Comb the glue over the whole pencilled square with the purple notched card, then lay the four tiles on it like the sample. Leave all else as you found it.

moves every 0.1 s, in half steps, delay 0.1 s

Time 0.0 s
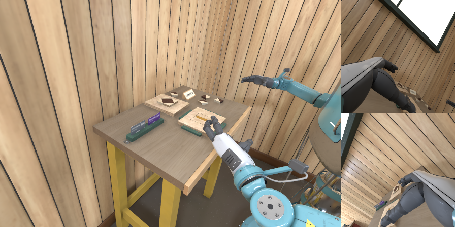C529 R621575490427500431431506572096t515488623i521606624m504606625e708579443 L548568354535512593588532463096t515512623i521394624m504394625e606551260

hold
B501503500
B505512501
B510523503
B515534504
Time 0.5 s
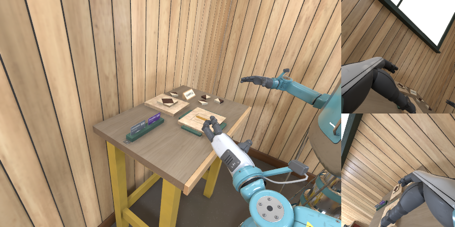C529 R617575486428499431431506572096t515488623i521606624m504606625e704579439 L545568351534512593588532464096t515512623i521394624m504394625e603551256

B519543504
B522550505
B524554505
B525557506
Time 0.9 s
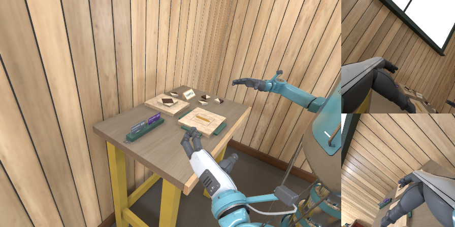C529 R600575472429500430430506571096t515488623i521606624m504606625e691579429 L530568335533512594588532465096t515512623i521394624m504394625e592551245

B525557506
B524555506
B522550505
B519543504
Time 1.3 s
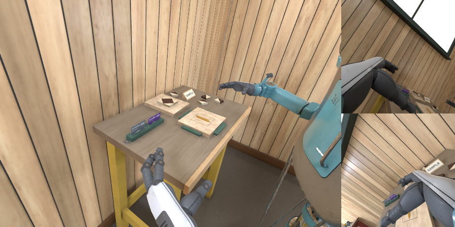C529 R576575450430500429429506570096t515488623i521606624m504606625e665579406 L508568312531512594589532467096t515512623i521394624m504394625e570551220

B515534503
B511524502
B506513502
hold
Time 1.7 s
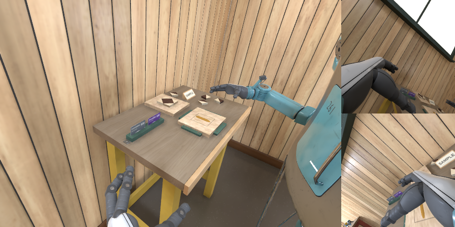C529 R565574440430500428428506569096t515488623i521606624m504606625e655579398 L499568302531512595589531467096t515512623i521394624m504394625e561551211

hold
hold
hold
hold
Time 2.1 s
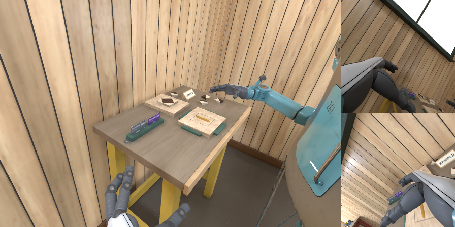C529 R566575441430500428428506569096t515488623i521606624m504606625e656579398 L500568303530512595589532467096t515512623i521394624m504394625e562551211

hold
hold
R482502501510498492500t500505501i500495501m500495500
R460504501520494485500t500510501i500490501m500489500
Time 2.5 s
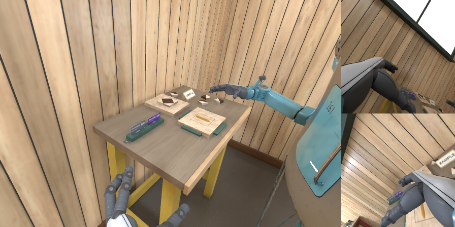C529 R565575441431503428428506569096t515489623i521604625m504605625e655579399 L500568302530512595589532467096t515512623i521394624m504394625e562551211

R436508504523492481500t500511501i500488501m500488500
R416514505523492481500t500513500i500488500m500488500
R404516503523494483500t500512500i500489500m500488500
R400518503521494483500t500512500i500489500m500488500
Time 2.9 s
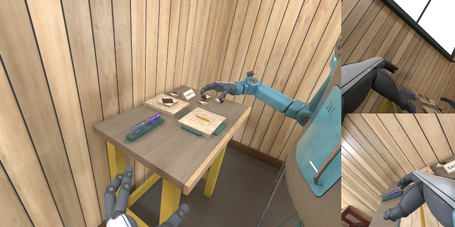C529 R551578441436521426425504566074t515502624i521590626m504592625e650578407 L500568303530512595589532467096t515512623i521394624m504394625e562551211

R400520503522496485500t500513500i500489500m500488500
R400520503520496485500t500512500i500489500m500488500
R400522501520496487500t500503500i500498500m500499500
R400522501522496487500t501514498i500491499m500495499
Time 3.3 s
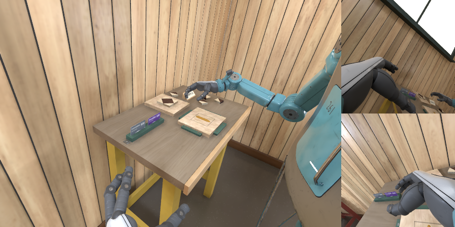C529 R530583442443539428422503563045t515517624i521577626m504577625e636575417 L500568303530512595589532467096t515512623i521394624m504394625e562551211

R400522499522496485500t500501500i500497500m500497500
R402524497522496485500i500498500m500499500
R408524495522494485500t500511498i500491498m500494499
R416524495522494487500t500499500i500501500m500499500
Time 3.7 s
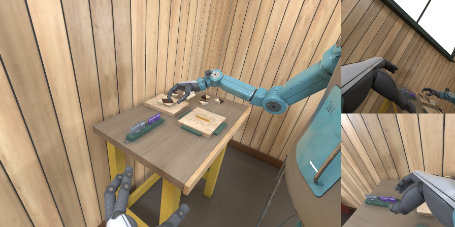C529 R508589442452557433420501560037t515522624i521572625m504575625e612569423 L500568303530512595589532467096t515512623i521394624m504394625e562551211

R436520494518496491500i500501500
R460518495510498494500i500505501
R482510497
hold
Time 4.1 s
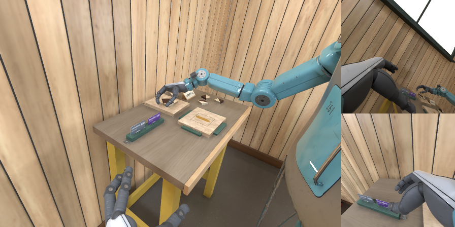C529 R498593441456564437418501558039t515520624i521573625m504574625e602564423 L500568302530512595589532467096t515512623i521394624m504394625e562551211

hold
R500500500
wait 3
R492518488t500505500i500495500m500495500
R483534477502502500500
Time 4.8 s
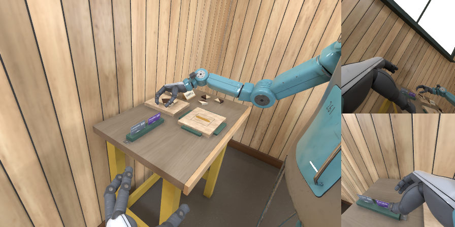C529 R497594440456564437419500558037t515521624i521573625m504573625e602565422 L500568302530512595589532467096t515512623i521394624m504394625e562551211

R479540471i500495500m500495500
R479538473t500504500i500495500m500495500
R481534475t500503500i500495500m500495500
R483528477t500503500i500495500m500495500
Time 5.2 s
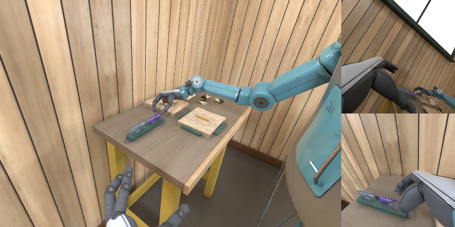C529 R493602434455565438419500559025t515526624i521566625m504566625e598566417 L500568302530512595589532467096t515512623i521394624m504394625e562551211

R483524479t500504500i500495500m500495500
R486520484i500495500m500495500
R492512490t500504500i500495500m500495500
R498506496t500504500i500494500m500495500
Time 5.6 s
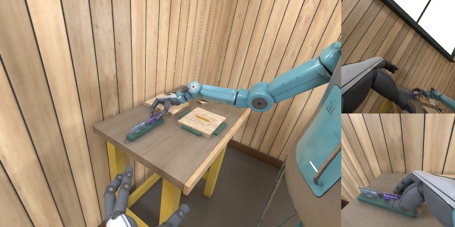C529 R490606431455565438419500559015t516530624i521560626m504560625e596566415 L500568302530512595589532467096t515512623i521394624m504394625e562551211

Rt500504500i500494500m500495500
Rt500504500i500494500m500495500
Rt499504500i500494500m500495500
Rt499504500m500495500
